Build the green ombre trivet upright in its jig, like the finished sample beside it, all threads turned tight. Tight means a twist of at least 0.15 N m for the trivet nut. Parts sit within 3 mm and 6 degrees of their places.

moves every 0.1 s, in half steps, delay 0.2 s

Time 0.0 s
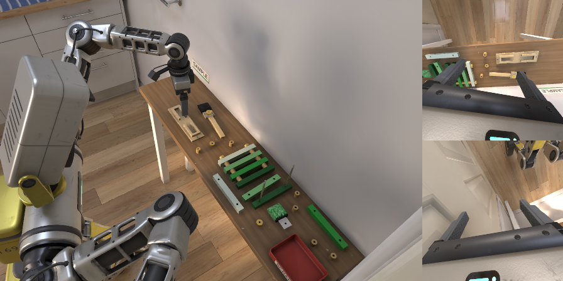C549 R471688258500600500475500597110e484649327 L479680449500600500475500597110e408627462

hold
B500500503
B500500512
B500500523
L498500501 B500500535
R501500502 B500500546
L498500501 B500500556
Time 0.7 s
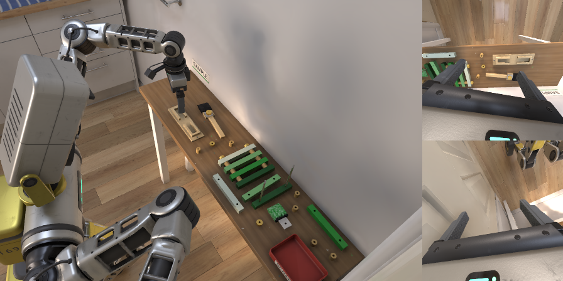C549 R476688263500600500469500595110e485649333 L473680454500600500469500595110e401627462

B500500564
L498500501 B501500571
R501500502 L498500501 B501500576
B500500578
B500500580
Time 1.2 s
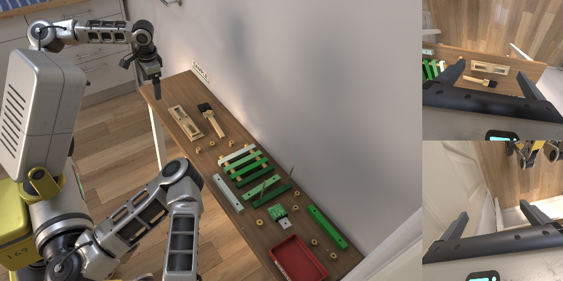C549 R494688285500600500447500585110e486649356 L445680470500600500447500585110e373627461

B500500579
L500500500 B500500577
B500500573
B500500567
B501500559
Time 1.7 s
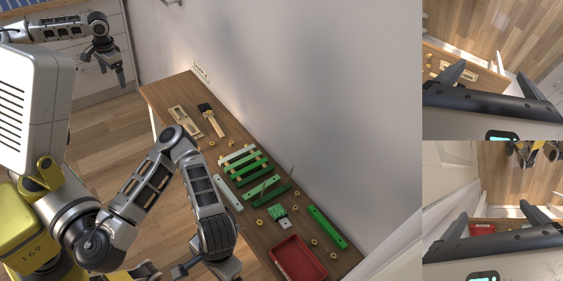C549 R508688317500600500425500566110e480649381 L408680480500600500425500566110e342627450

R499500498 B501500550
L503500500 B500500540
B500500529
R500500497 B500500518
L503500500 B502500506
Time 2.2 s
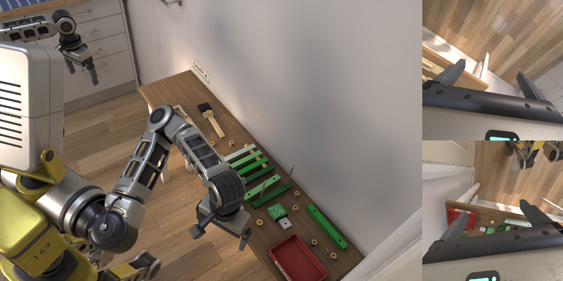C549 R512688337500600500415500552110e473649396 L385680480500600500415500552110e325627440

B510500495
B523500486
L504502502 B538499478
R501502502 B550499472
B558498467
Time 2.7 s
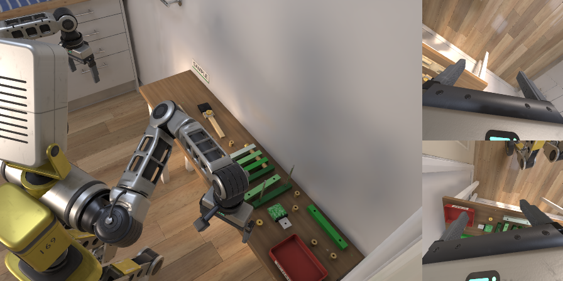C549 R516688341500600500416500554110e479649401 L393680488500600500416500554110e332627449

R502500499 B561498465
B560498466
B555499469
B546499474
B534499481
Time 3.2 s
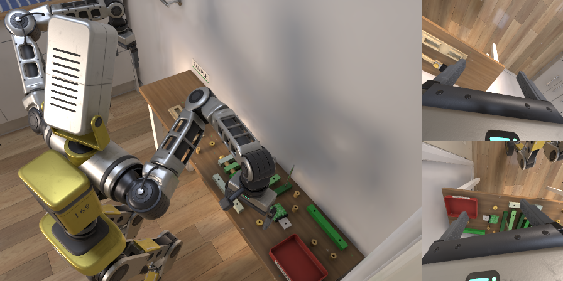C549 R532688352500600500423500564110e503649416 L428680513500600500423500564110e363627481

R498500501 B519499489
hold
hold
R498498497
hold
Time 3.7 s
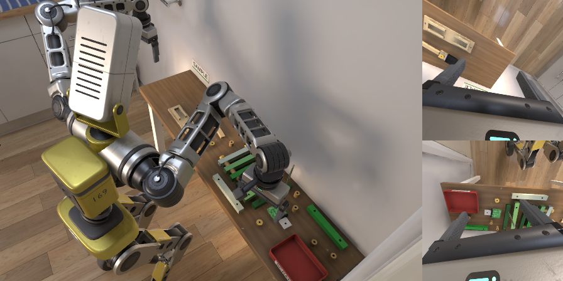C549 R537688355500600500426500567110e510649420 L439680519500600500426500567110e373627490

hold
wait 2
L498500501
L491500504500496500500
L479502508500492500500
L468504510500488500500
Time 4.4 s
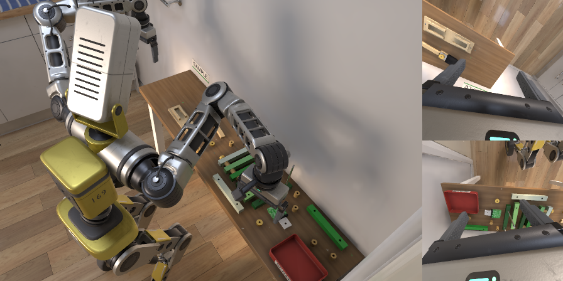C549 R537688354500600500426500567110e510649420 L439680519500600500426500567110e372627490

L458506513499482498500
L448508512497478500500e459510490
L438514512496476498500e453514489
L434518510494474499500e446522489
L430526508492470499500e442532490
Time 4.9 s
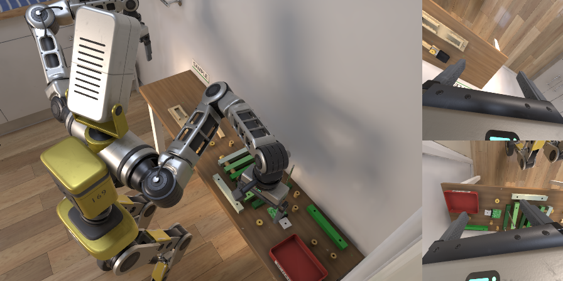C549 R537688355500600500426500567110e510649420 L430681522501600499418501557110e365629489

L430534500491470497500e440538488
L432544494487470495500e438548487
L441552485484472494500e442558490
L452560477481474494500e448564492
L468564468478478493500
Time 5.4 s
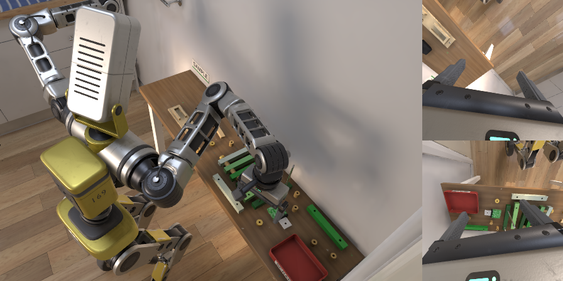C549 R537688354500600500426500567110e510649420 L410690522506599490405509530110e346642486

L485566461476484490500
L502566454473490489500e475590506
L521562449474496487500e487592509
L539556444474504487500e500590514
L555548439475512486500e516590523
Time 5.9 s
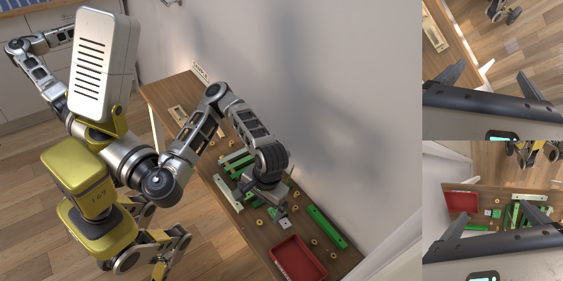C549 R537688355500600500426500567110e510649420 L405707513517594471403522512110e338664486

L566540434475518486500e531586527
L576526430479526483500e546578531
L579516425481530487500e558568535
L580508422486534490500e574556539
L579502421490538492500e579540540
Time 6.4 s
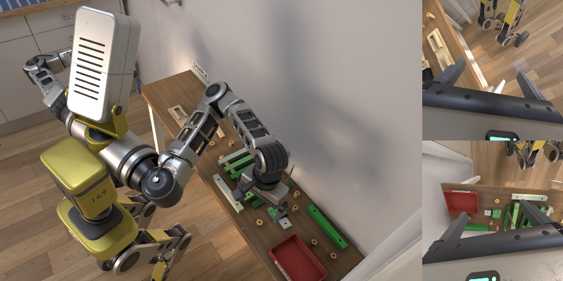C549 R537688355500600500426500567110e510649420 L422718495523582448410538520110e347685493

L570494419494542495500e588528539
L562490418498542497500e591516536
L553488422504542499500e593504532
L542488427508542501500e595490529
L532488434512542504500e590476525
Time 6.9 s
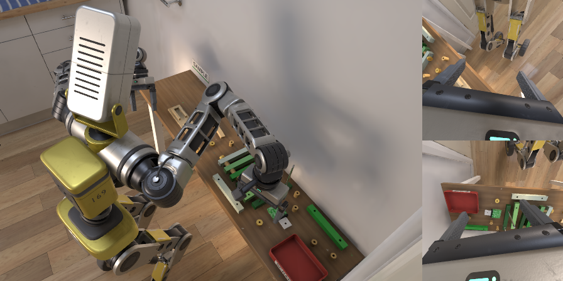C549 R537688354500600500426500567110e510649420 L441717474505578438424543549110e371692503

L522490441515540507500e587468520
L513492449517536507500e584464512
L507496458520534508500e576458508
L503498466522532507500e568458504
L499498474522528507500e560456499
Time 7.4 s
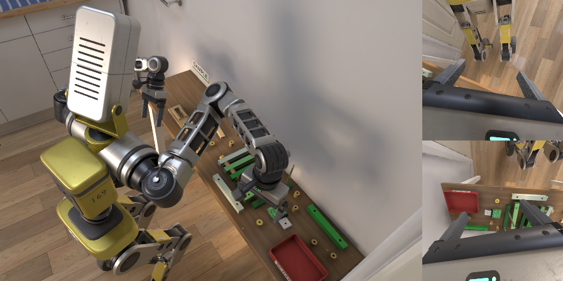C549 R537688354500600500426500567110e510649420 L447715459482584450443533576110e390686507

L496498481520524508500e557456494
L495500486520520508500e547458494
L494500492517516507500e543464492
L494500495516514506500e535470490
L495502496513512505500e527476493
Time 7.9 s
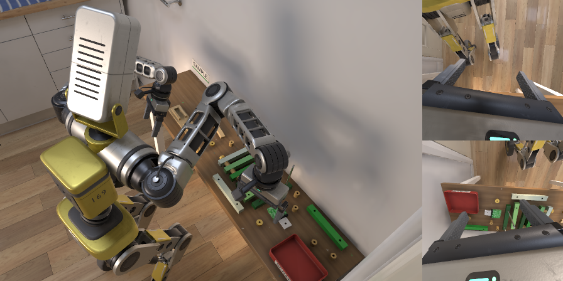C549 R537688354500600500426500567110e510649420 L447714452465590474463512592110e406674507

L497500500509508503500
L498500501507504503500
hold
hold
hold
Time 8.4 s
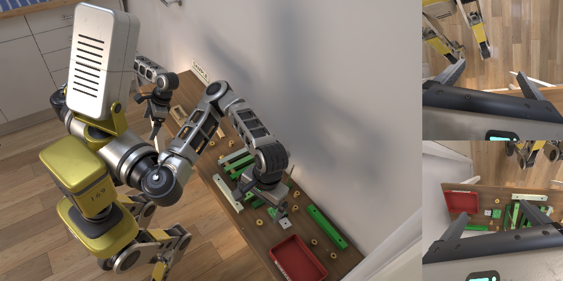C549 R537688355500600500426500567110e511648420 L446715452459591488471500596110e413669505

hold
R497496492
R493490480496502501500
R490482465494502502500e522500487
R484474453492502503500e534502479
R476468441489504505500e543502467
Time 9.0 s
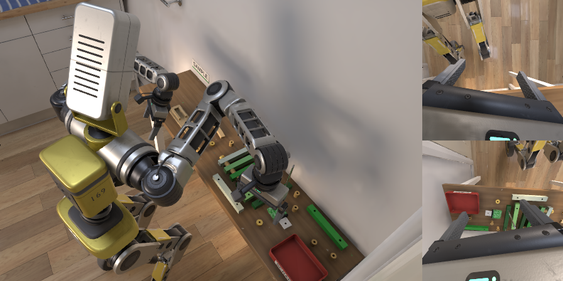C549 R536687352500600498426501567110e513648418 L446714452460591488471500596110e413669505

R463460433487506506500e545500464
R451452427484508509500e550500456
R439446423484510511500e554500448
R427442427481512515500e557506438
R413438434484516519500e557506431
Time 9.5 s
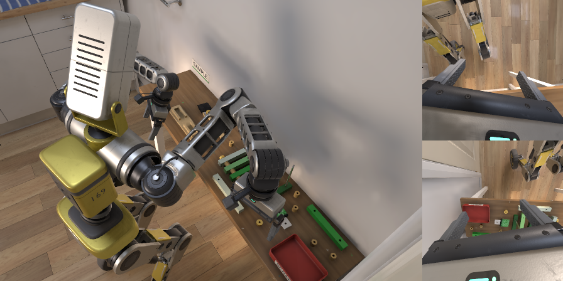C549 R527676335494599487429505571110e525647407 L446714452460591488471500596110e413669505

R402432447484518523500e554506423
R393428462487520526500e552510417
R390426482489522530500e548514411
R392428502492526530500e541514405
R400428524495528531500e535516403
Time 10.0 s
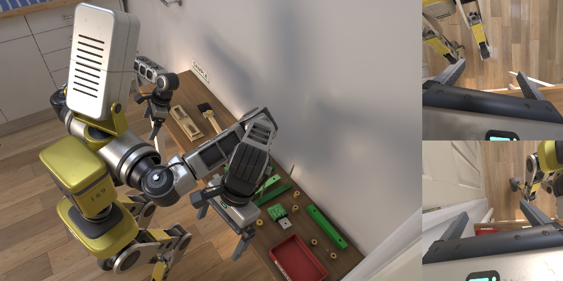C549 R502658321472593477441502580110e539649386 L446714452460591488471500596110e413669505

R410432543500530532500e528520400
R425436560503532529500e519518401
R443442572505534528500e511518404
R461450576506534525500e506520411
R479460578508532521500e501522414
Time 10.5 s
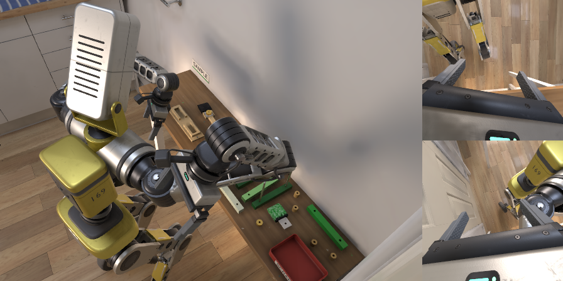C549 R480642329446583485462492592110e545652366 L446715452459591488471500596110e413669505

R493468578508532519500e495518423
R505474570508530514500e491516428
R513482561507526510500e490514436
R518488551506522508500e488510448
R519492541505518507500e490512458
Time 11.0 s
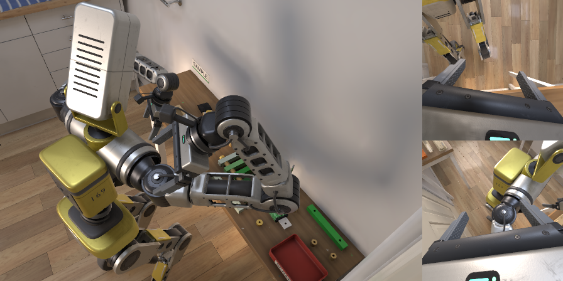C549 R475631350431571510494481598110e544657342 L446715452459591488471500596110e413669505

R516496530503514505500e492508471
R511498519502510503500e495506482
Re496504488
R501500502
hold
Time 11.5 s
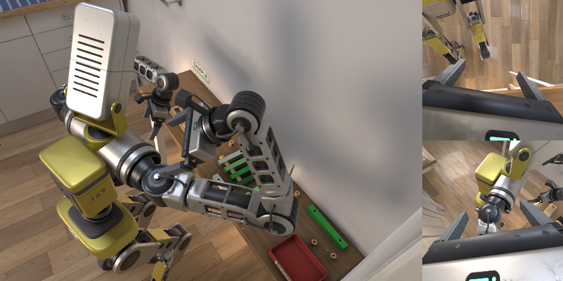C549 R479630359429568521508479597110e542659335 L446715452459591488471500596110e413669505

hold
hold
hold
R499500498
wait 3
R501500502
R504500509500504500500
R508504526497510500500
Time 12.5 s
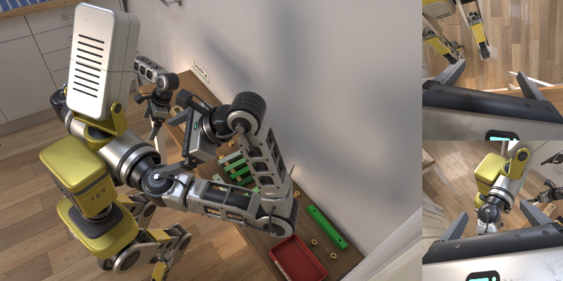C549 R479630359429568521508478597110e542659334 L446714452459591488471500596110e413669505

R516508545496516498500e498500494
R527514559493522497500e496502488
R538520571492528496500e495502486
R547530582489534495500e494502485
R561542587487538492500e495504486 L500500500
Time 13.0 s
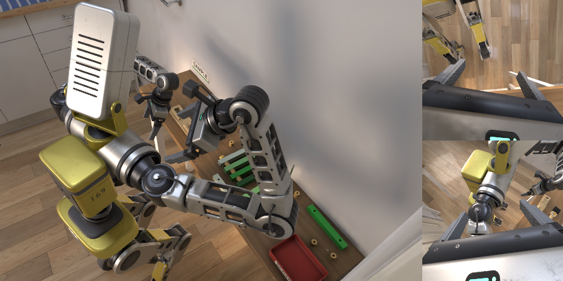C549 R483632369434569528521482596110e542659334 L446714452460591488471500596110e413669505

R575556587485542489500e495508482
R587570583481544487500e492506479
R596584572480544485500e491510477
R603596557477542482500e491512477
R608604539475540478500e490508478
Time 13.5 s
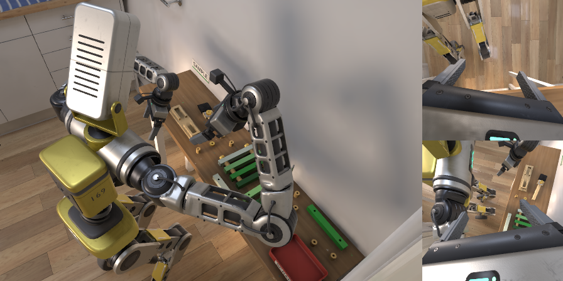C549 R502646391452579537553492585110e541660330 L446714452460591488471500596110e413669505

R605608522471536476500e491508480
R600610503468532476500e492510481
R594606488470526477500e492512481
R583600476471522479500e490512478
R572592467472518481500e490510482
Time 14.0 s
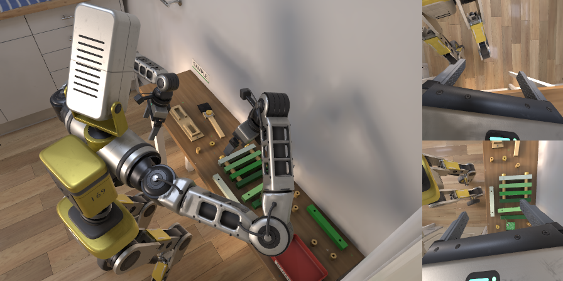C549 R532677397482595524578499563110e538663323 L446714452460591488471500596110e413669505

R561580465475514481500e491510484
R548566467477510484500e494510487
R535552470482508488500e494506492
R524536476487506492500
R514522485491504494500
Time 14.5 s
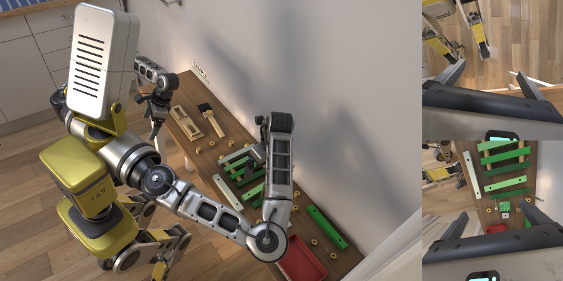C549 R546697389497600504585500553110e536666320 L446715452459591488471500596110e413669505

R507510493
R502502499
hold
hold
R500518500500498500460 L494490526e479476505
R501538502500498500460 L488478557500500500460e452448509
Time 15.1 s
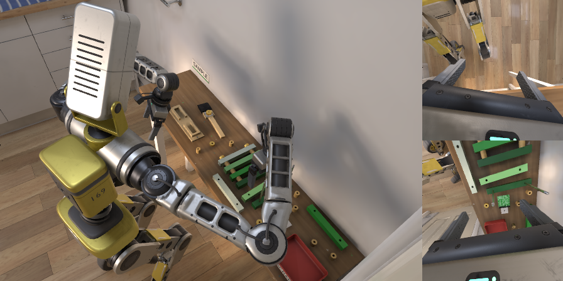C549 R548700387500600500585500552110e536666319 L446715452460591488471500596110e413669505

R500560500500500500460 L484466589500500500460e430426508
R500576500502500499460 L482458607500500500460e424420499
R500574500502500499460 L481452616500500500460e424420492
R500566500 L479452617500502500465e439434486
R501546502 L479454617e451442483
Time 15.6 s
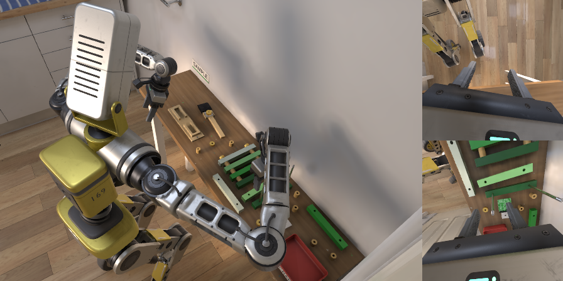C549 R548713387500600500585500553031e534669317 L442707472460591487471500596054e396651506

R500528500500500500470 L480456614e464454484
R500512500 L481462596503500500500e478472489
L486472571e490482492
L495486538e497488495
R500500500 L499496513
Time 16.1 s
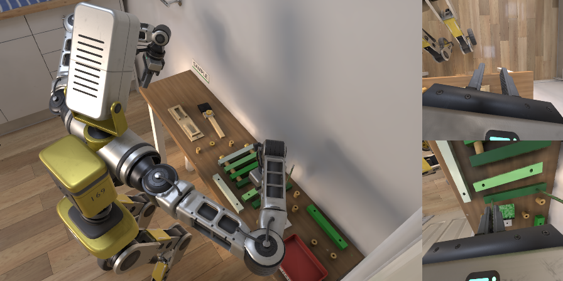C549 R548722387501600500585499553005e534670316 L437696498460591487471501596033e387642503

R500476500
R496448505501496502500
R481424528503478500500
R461420556504460499500
R445442582506452501500
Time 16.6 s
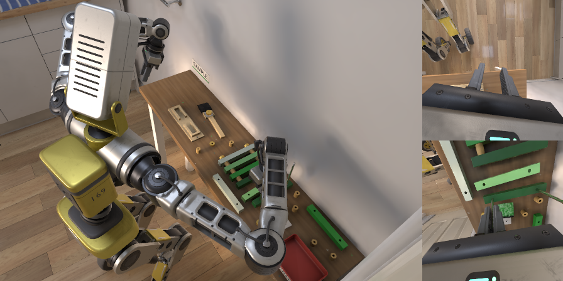C549 R548715388499600501584500555005e535668318 L436694502459591488472500596033e387640502

R435468596505450504500e539466587
R433486603505450504500
R431494604505450504500
R428500604505450504500
R428502604505450504500
